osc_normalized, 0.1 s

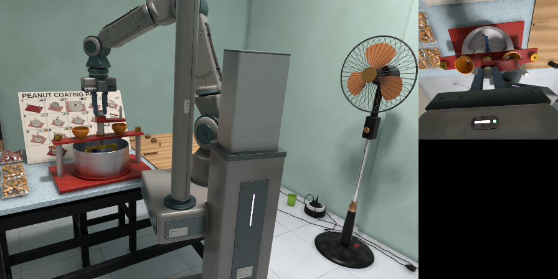R 352 338 245, 0 0 -100, 25 -97 0, 21. Base. Camera -785 361 489, 89 -36 -29, -35 -93 7

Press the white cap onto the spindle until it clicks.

[0.000, 0.000, 0.000, 0.000, 0.000, 0.000, 0.99, 0.000, 0.000, 0.000]
